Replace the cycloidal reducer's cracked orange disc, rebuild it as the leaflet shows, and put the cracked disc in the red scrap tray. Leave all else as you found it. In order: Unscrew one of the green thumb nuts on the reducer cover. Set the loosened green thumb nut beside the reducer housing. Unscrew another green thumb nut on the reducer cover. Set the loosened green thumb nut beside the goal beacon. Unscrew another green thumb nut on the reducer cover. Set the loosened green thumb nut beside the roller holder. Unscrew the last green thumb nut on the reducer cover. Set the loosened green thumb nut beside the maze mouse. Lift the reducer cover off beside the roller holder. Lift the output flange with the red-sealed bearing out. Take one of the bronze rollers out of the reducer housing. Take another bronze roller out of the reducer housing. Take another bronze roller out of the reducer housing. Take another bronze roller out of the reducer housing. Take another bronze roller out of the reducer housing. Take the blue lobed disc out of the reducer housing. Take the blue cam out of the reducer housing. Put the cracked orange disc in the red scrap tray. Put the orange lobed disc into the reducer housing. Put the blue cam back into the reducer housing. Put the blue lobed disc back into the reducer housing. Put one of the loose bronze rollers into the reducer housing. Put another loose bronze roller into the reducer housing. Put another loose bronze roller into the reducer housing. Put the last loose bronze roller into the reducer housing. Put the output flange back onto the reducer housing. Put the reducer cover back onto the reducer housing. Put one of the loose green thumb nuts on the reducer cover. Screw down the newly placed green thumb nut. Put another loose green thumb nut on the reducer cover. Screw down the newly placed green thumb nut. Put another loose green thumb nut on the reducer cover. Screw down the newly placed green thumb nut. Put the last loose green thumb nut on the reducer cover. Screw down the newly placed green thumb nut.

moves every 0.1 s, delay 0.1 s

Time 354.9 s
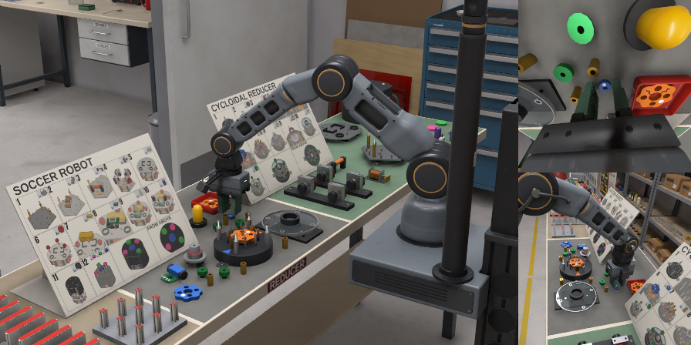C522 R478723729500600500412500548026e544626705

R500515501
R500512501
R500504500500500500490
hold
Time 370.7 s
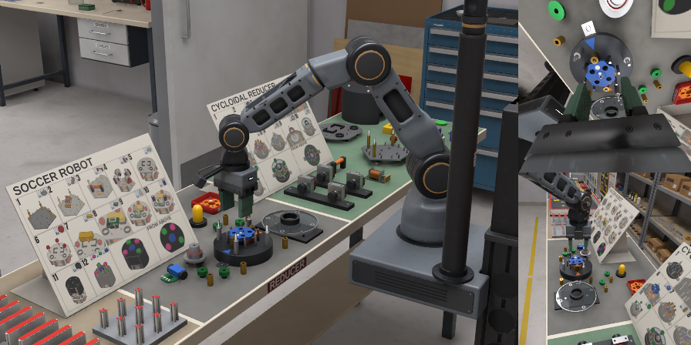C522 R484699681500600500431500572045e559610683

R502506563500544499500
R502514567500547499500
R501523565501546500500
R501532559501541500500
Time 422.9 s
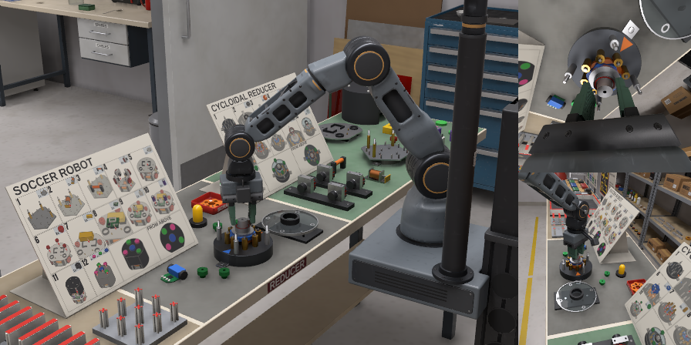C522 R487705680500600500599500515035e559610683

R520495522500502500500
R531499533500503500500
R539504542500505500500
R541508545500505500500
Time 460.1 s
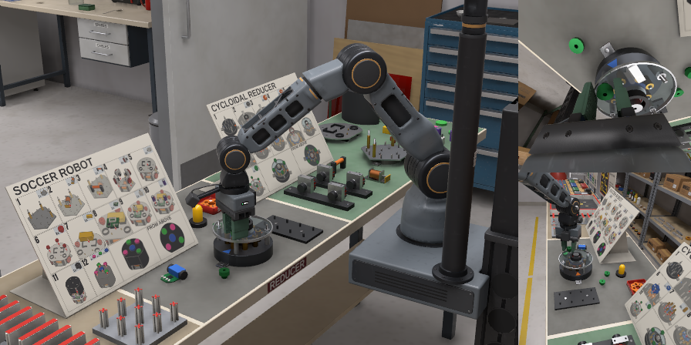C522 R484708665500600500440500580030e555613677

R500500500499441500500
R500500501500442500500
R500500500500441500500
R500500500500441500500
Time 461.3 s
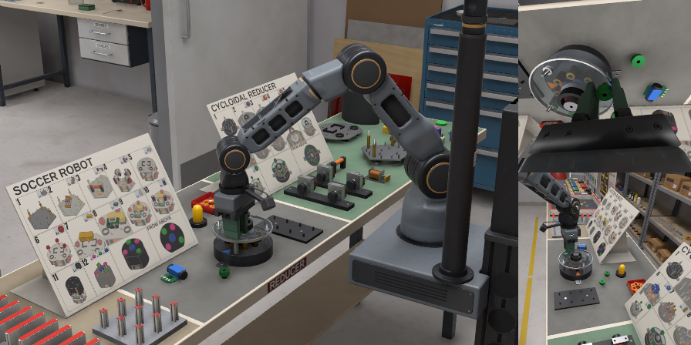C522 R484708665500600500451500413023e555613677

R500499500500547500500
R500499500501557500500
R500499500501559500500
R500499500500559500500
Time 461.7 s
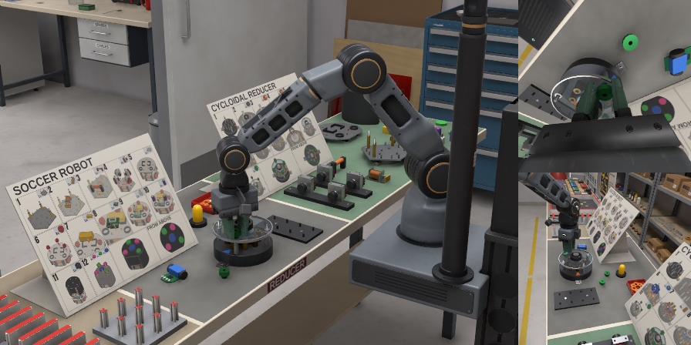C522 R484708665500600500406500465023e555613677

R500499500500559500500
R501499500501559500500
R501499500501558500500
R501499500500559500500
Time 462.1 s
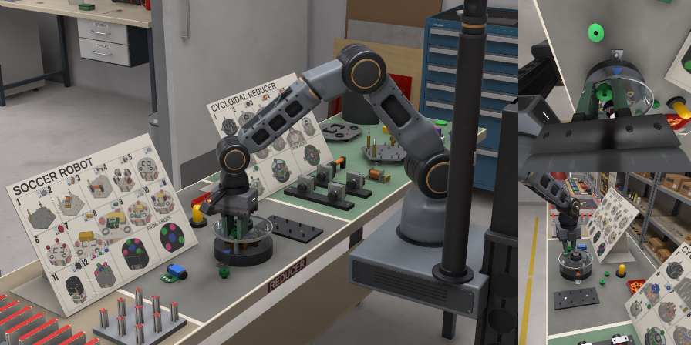C522 R483708665500600500414500551023e555613677

R501499500500560500500
R501499500500559500500
R501499500501559500500
R501500500501559500500
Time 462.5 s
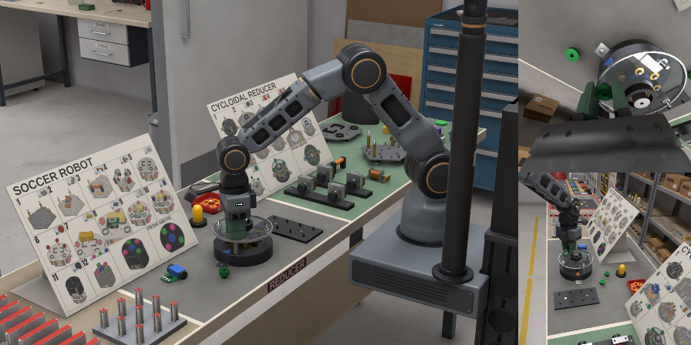C522 R483708665500600500486500599023e555613677

R501500500500559500500
R501500500500559500500
R501500500500559500500
R500500500500559500500
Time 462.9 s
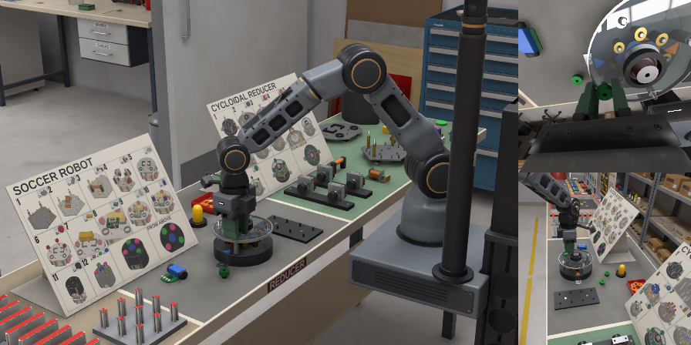C522 R484708665500600500568500573025e555613677

R500500500500559500500
R500500500501559500500
R500500501501560500500
R500500501500560500500
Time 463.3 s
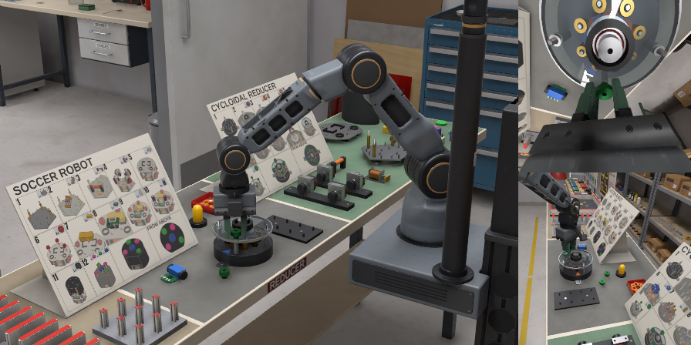C522 R484708665500600500600500494025e555613677

R501500501500561500500
R500500500501560500500
R500500499501555500500
R500499499500535500500
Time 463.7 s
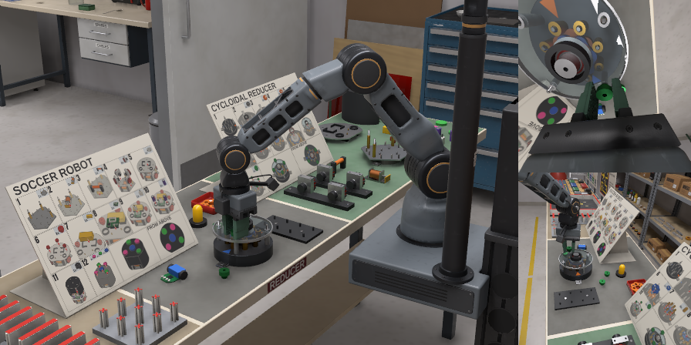C522 R484708665500600500557500418025e555613677

R501498500
R501498500500503500500
hold
hold
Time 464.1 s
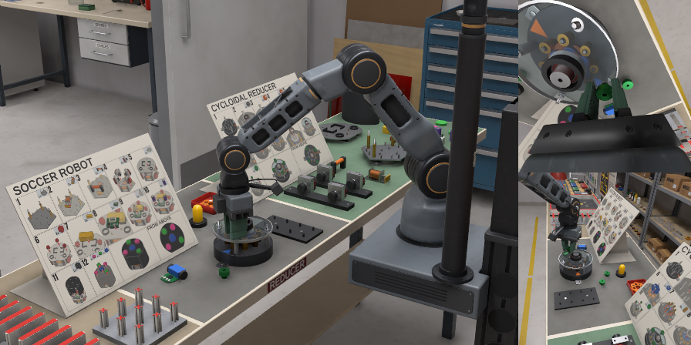C522 R484708665500600500539500408023e555613677

R500498500500499500510
hold
hold
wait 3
R500499500
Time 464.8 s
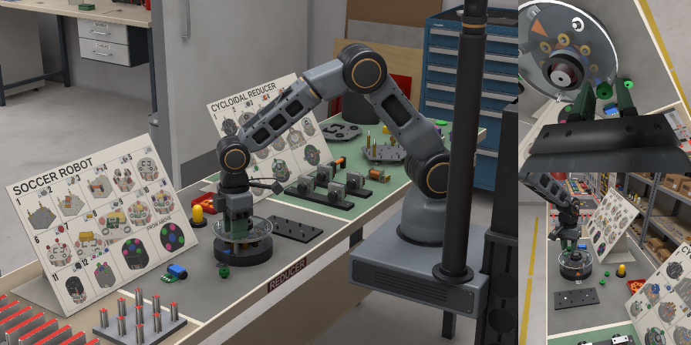C522 R484707665500600500539500408033e555613677

R500490500
R500481501500498500500
R501474508500488500500
R501472517500475500500
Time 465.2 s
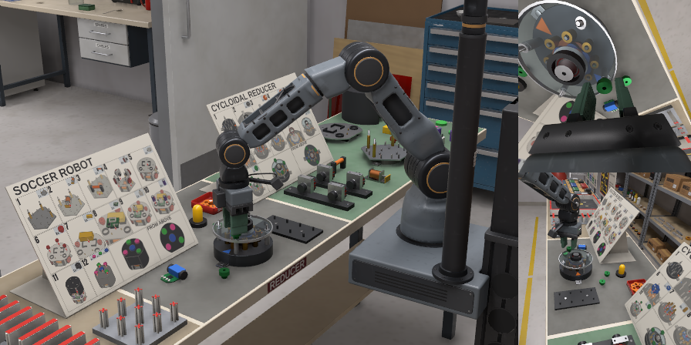C522 R484703665500600500541500409033e557611677

R500480526499461500500
R500492531499450499500
R500500534500445499500
R501503534500445500500
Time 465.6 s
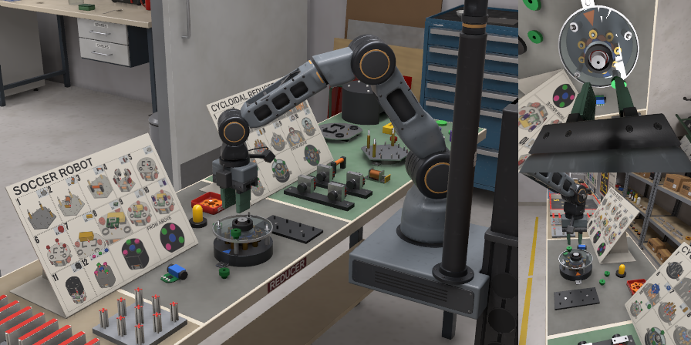C522 R484695675500600500583500444033e560609682

R501506534499445500500
R500508535500444500500
R500511535500444500500
R501513534500444500500
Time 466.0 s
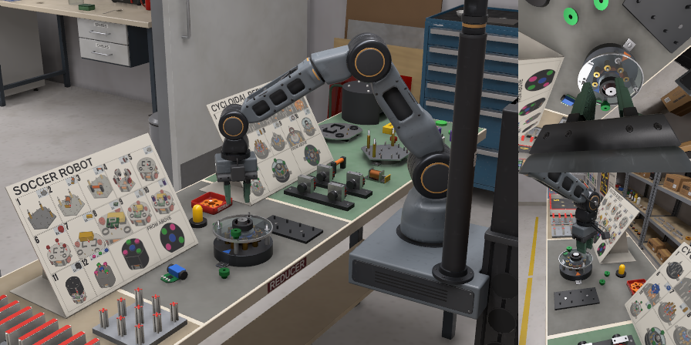C522 R484697691500600500597500524033e560609687

R500517535499444500500
R500521534499446500500
R500529533500447501500
R501536530500451501500
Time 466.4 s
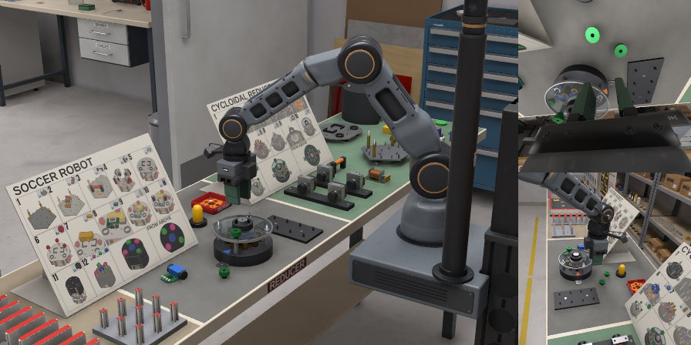C522 R484705706500600499547501588033e556612693

R500536520500467500500
R500529510501484500500
R500516503501494500500
hold
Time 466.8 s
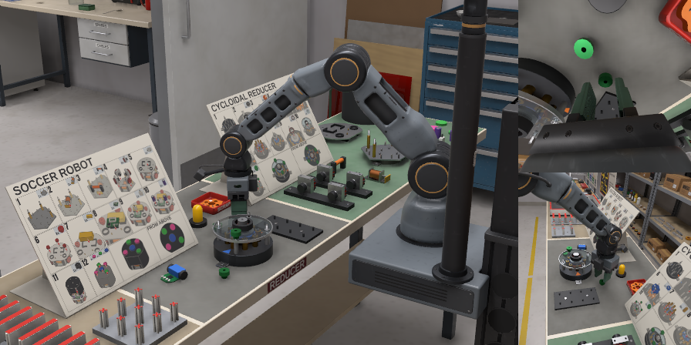C522 R484719715500600500498500600033e550618698

hold
hold
hold
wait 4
R500509500
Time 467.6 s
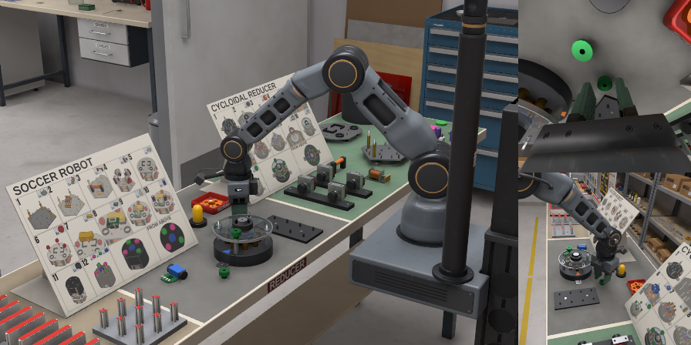C522 R484720715500600500497500600033e549618698

R500516500
R500513500
R500504500500500501485
hold
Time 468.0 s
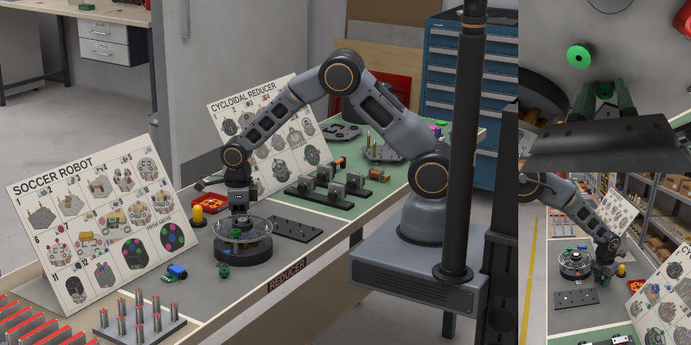C522 R484725715500600500497500600033e547620699

hold
hold
hold
hold
R500498500
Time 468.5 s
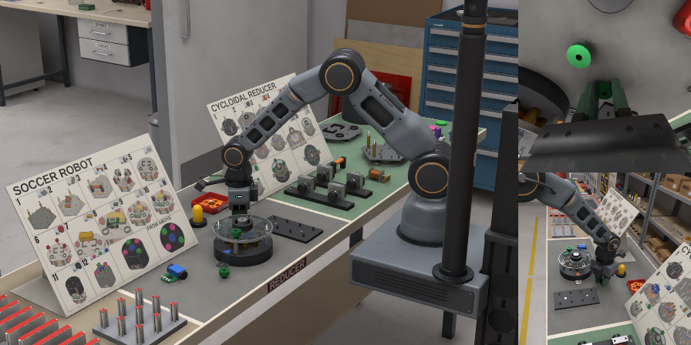C522 R484725715500600500497500600024e547620699

R500488500500498500500
R501476498500493500500
R503465494499476500500
R504461489499458499500
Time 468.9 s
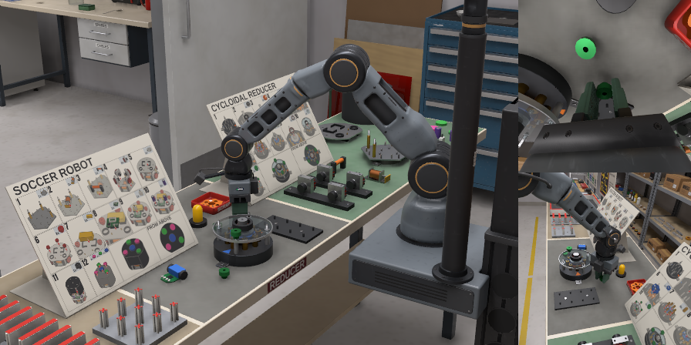C522 R484718714499600500487500599024e550618698

R504466486500448499500
R504474486500445500500
R505482486500444500500
R505486486499444500500
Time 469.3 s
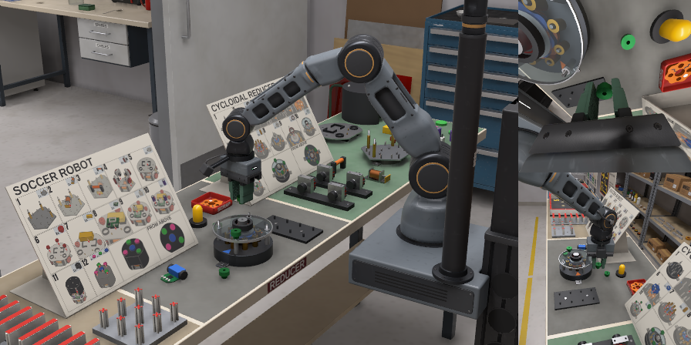C522 R486704709500600500421500562024e557611694

R504489485499443500500
R504492485499444500500
R505494486500445500500
R505496486500444500500
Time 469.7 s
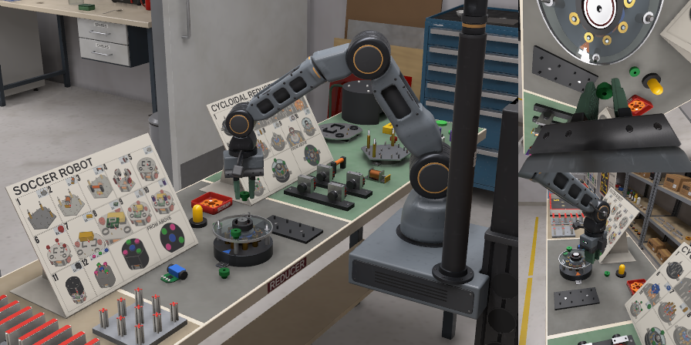C522 R488700702500600500402500481024e561609691

R504498485499443500500
R504502486499446500500
R504509489499455500500
R503514492499467500500
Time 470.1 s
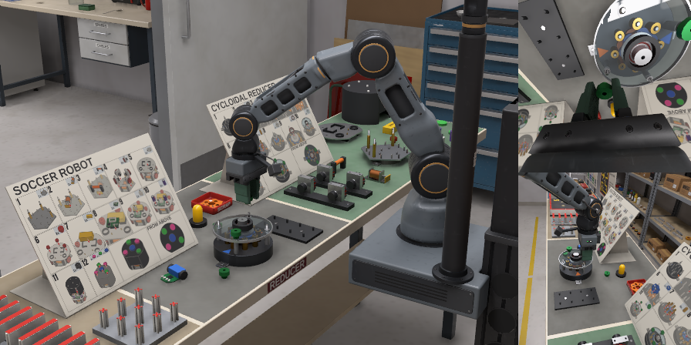C522 R490700696500600500447500415024e563607689

R502511495500482500500
hold
hold
hold
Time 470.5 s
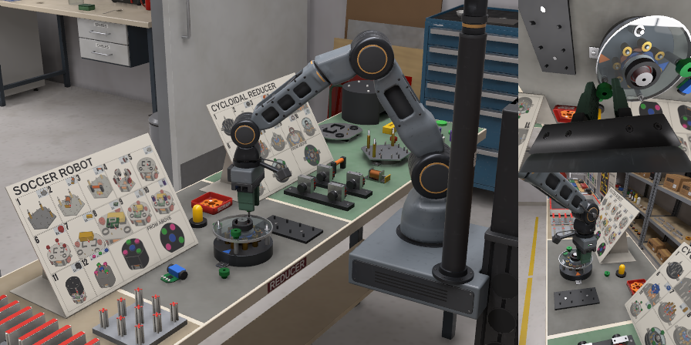C522 R491703694500600500468500405024e562608688

hold
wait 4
R499503500
R499506500500499500500
hold
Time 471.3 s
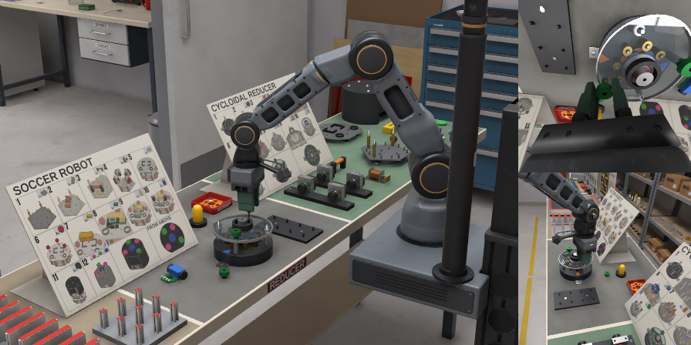C522 R491704694500600500468500405024e562608688

R500501500
hold
hold
R500503500
R500506500500504500500
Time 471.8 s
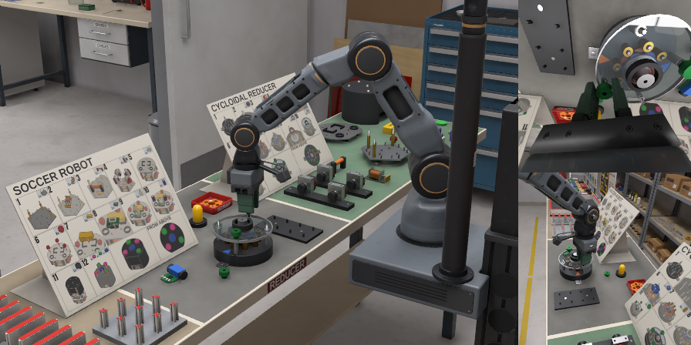C522 R490705694500600500468500405024e561608688

R500504500500525500500
R500501500500547500500
R500501500500557500500
R500501500501558500500
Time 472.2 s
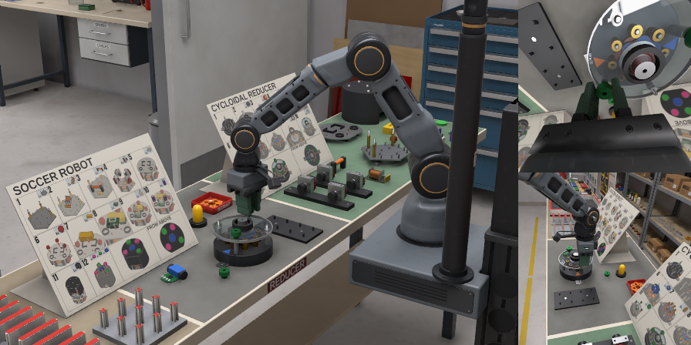C522 R490707694500600500429500430024e560609688

R500501500501560500500
R500501500500559500500
R500501500500559500500
R500501500500559500500
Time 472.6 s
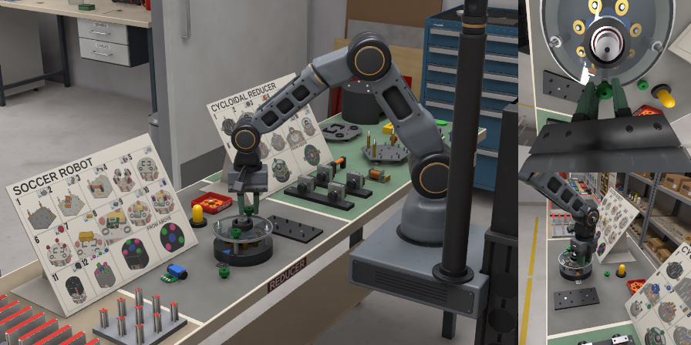C522 R491707694500600500401500512024e561609688

R499501500500559499500
R499501500500559499500
R499501500501559500500
R499501500501558500500
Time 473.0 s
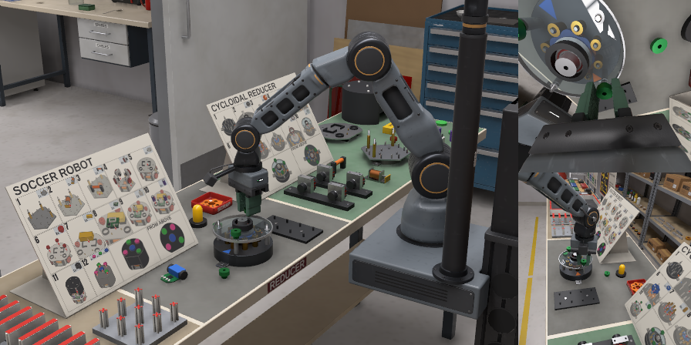C522 R491707694500600500447500585024e560609688

R499500500500559500500
R499500500500559500500
R499501500501560500500
R499501500501559500500
